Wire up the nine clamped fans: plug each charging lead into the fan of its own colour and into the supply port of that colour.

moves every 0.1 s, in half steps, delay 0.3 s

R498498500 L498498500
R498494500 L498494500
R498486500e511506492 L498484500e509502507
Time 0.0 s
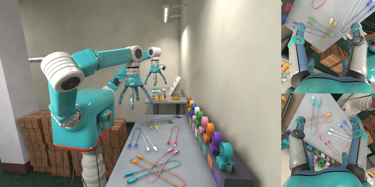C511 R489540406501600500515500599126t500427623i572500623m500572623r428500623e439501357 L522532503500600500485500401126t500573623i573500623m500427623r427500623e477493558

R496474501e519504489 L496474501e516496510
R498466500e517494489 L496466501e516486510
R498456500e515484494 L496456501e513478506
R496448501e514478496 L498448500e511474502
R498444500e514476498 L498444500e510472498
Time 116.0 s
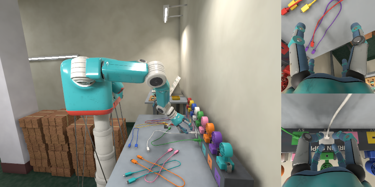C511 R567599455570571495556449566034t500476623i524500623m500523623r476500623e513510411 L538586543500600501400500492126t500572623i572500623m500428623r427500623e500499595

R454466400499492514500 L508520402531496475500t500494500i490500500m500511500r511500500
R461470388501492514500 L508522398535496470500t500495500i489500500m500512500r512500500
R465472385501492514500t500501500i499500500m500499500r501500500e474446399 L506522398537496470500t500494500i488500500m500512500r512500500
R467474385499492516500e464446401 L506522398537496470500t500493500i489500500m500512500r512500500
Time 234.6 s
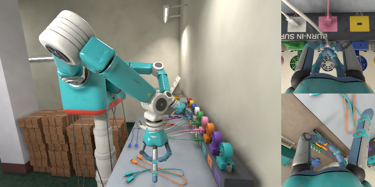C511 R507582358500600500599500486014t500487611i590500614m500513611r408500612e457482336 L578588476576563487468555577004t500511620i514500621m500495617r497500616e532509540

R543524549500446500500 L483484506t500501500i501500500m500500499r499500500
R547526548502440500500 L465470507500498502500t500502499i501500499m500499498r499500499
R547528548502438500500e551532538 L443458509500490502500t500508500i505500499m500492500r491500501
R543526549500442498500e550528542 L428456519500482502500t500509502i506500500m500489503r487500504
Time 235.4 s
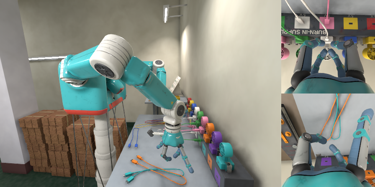C511 R528595378499600500578500562014t500487611i590500614m500513611r408500612e481496352 L565580481576564494460554574023t500521622i522500622m500484619r486500619e533503544

R519512524500484498500 L499530601499464506500m500498501r498500501
L501528601499462504500
L501530601499464504500e488514548
R498496500500500500500 L501530599499466504500e488508544
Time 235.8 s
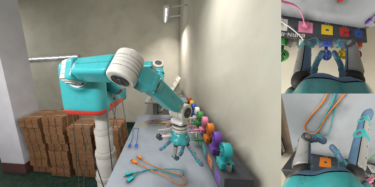C511 R536600386499600500559500581014t500487611i590500614m500513611r408500612e487502358 L562585502573567513441553561035t500524623i525500623m500476623r476500623e531506554

L502528596499468504500
L502528593499472504500
L500522577498480502500
L500516559500486500500
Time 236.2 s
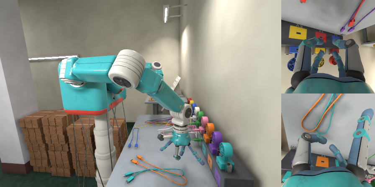C511 R536600386500600500558500581014t500487611i590500614m500513611r408500612e487502358 L562591521566569529427551545035t500524623i525500623m500476623r476500623e529508562

L498506534
L499500510500498500500
L498498500
hold
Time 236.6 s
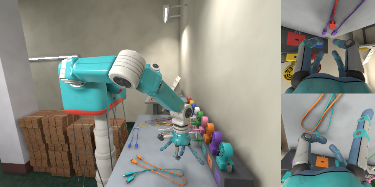C511 R536600387500600500558500581014t500487611i590500614m500513611r408500612e487502358 L563597538559571539419550532035t500524623i525500623m500476623r476500623e526510571

hold
hold
L512512513t500494500i495500500m500505500r505500500
L525526523e498508502
L530538528500502500500t500494500i494500500m500505500r505500500e499518496
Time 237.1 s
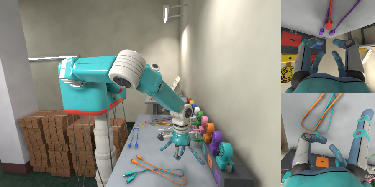C511 R536600387500600500558500581014t500487611i590500614m500513611r408500612e487502358 L563597540559571539419550531035t500524623i525500623m500476623r476500623e525510572

L527542525t500495498i494500498m500506498r506500498
L516540516t500485492i479500489m500521489r521500489
L505532505t500499500i498500500m500502500r501500500
L500516500t500505502i504500502m500496502r496500502
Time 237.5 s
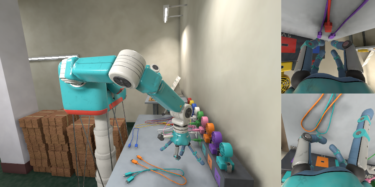C511 R536600387500600500558500581014t500487611i590500614m500513611r408500612e487502358 L568604544559571539419550531024t500518623i520500623m500480623r481500623e525512572

Lt500511504i512500505m500488505r488500505
Lt500508501i509500502m500491502r491500502
Lt500506501i506500501
Lt500505501i505500501
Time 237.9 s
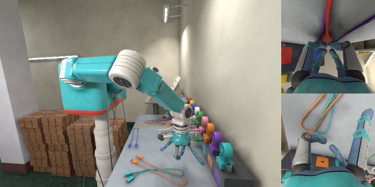C511 R536600387500600500558500581014t500487611i590500614m500513611r408500612e487502358 L570610546559571539419550532017t500516622i515500622m500485622r485500622e525517571

Lt500507501i507500500m500496500r496500500
L498496500t500508501i508500500
L496496501t500509501i509500500m500496500r496500500
L494496499t500508501i508500501m500497500r497500500
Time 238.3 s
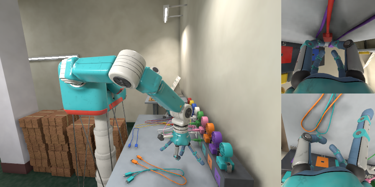C511 R536600387500600500558500581014t500487611i590500614m500513611r408500612e487502358 L570610545559571539419550532029t500521622i521500623m500478623r478500623e525517571

L491496495
L487496490
L482496486t500497499i495500499m500507498r507500498
L480496484t500487496i482500494m500518493r518500493
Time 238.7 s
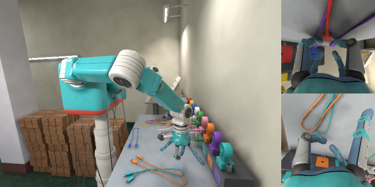C511 R536600387500600500558500581014t500487611i590500614m500513611r408500612e487502358 L569609545559571539419550532040t500528623i528500623m500475623r474500623e525517571

L482498486t500478490i470500485m500529484r529500484
L484498488t500501501i502500501m500494502r494500502
L487496490t500509504i512500505
L491496495
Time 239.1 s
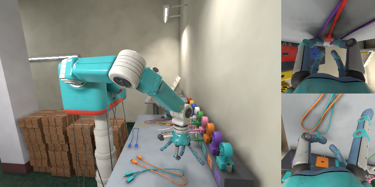C511 R536600387500600500558500581014t500487611i590500614m500513611r408500612e487502358 L566609542559571539419550532024t500521621i519500620m500484620r484500620e525517571

Lt500508503
Lt500502501m500496501r496500501
hold
hold
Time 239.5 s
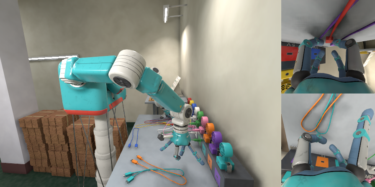C511 R536600387500600500558500581014t500487611i590500614m500513611r408500612e487502358 L564609541559571539419550532035t500525623i524500623m500477623r476500623e525518570

hold
L494498497509510505500t500499500i499500500m500501500r501500500
L491502493515518508500t500492497i490500496m500510496r511500496e508494483
L493508493511514507500t500496500i497500500m500503500r503500500
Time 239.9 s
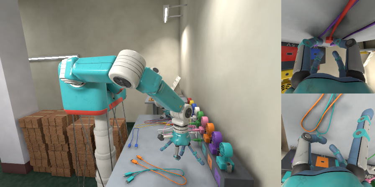C511 R536600387500600500558500581014t500487611i590500614m500513611r408500612e487502358 L564609541559571539419550532039t500526623i526500623m500474623r474500623e525518570

L496512499t500488495i485500494m500517493r516500493
L496510502t500477487i470500481m500531480r530500480
Lt500480489i475500485m500527484r527500484
L497504504502500500500t500486493i482500490m500511494r511500494
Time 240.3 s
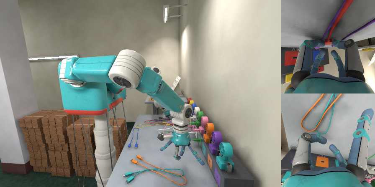C511 R536600386500600500558500581014t500487611i590500614m500513611r408500612e487502358 L563611539560570538421544542026t500520622i518500621m500481621r481500621e526518567

R500498500 Lt500484492i479500488m500508497r509500496
Lt500473482i466500472m500521483r523500482
L497500506t500467473i460500458m500529470r530500469
L497490506t500467473i459500457m500529469r531500468
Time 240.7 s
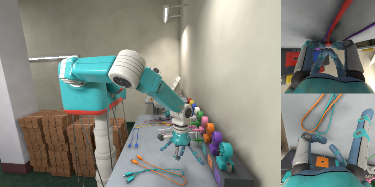C511 R536600386500600500558500581014t500487611i590500614m500513611r408500612e487502358 L562611539560570538421544542010t500518621i515500620m500495615r494500615e526519567

L499478506
L500462502t500470477i459500460m500527473r529500472
L498452498t500475482i463500469m500522480r524500480
L498466498t500480488i469500477m500516487r518500487
